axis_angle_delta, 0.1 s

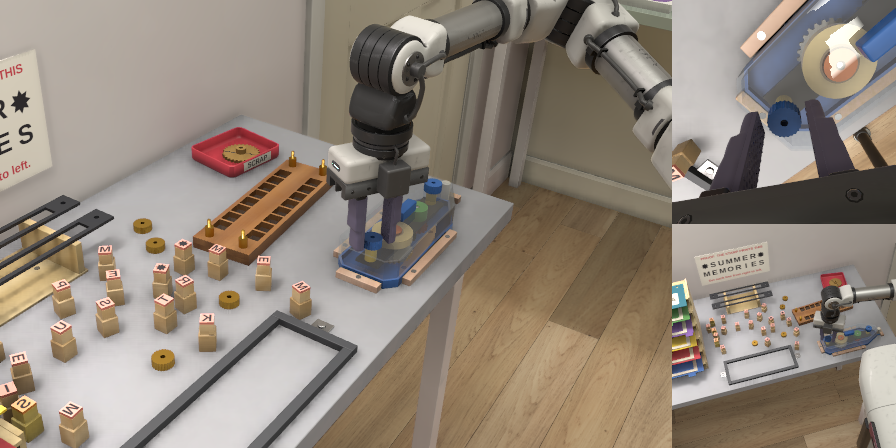R 576 210 57, 0 0 -100, -34 -94 0, 33. Camera 60 888 602, 55 -65 -53, -74 -67 5

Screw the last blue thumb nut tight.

position: 0.0 0.0 0.0; rotation: 0.00 0.00 1.00 28.0
